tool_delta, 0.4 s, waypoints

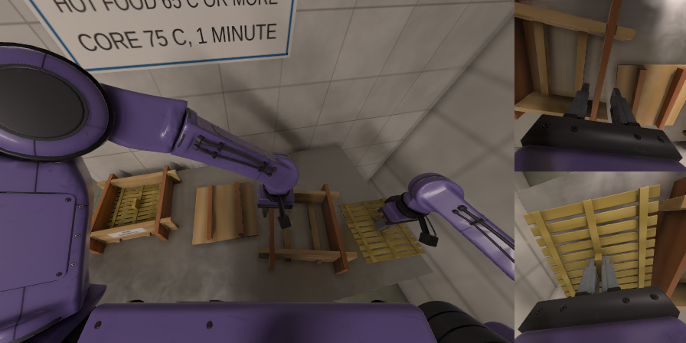R 413 554 214, 0 100 1, -99 0 -14, 11. L 50 511 238, 1 100 0, -100 1 4, 40. Base. Head 0 52. Camera 1494, 0 78 62, 100 0 0

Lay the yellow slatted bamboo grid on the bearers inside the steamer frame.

R499505480499501499489 L501520500499501500500 B500500500
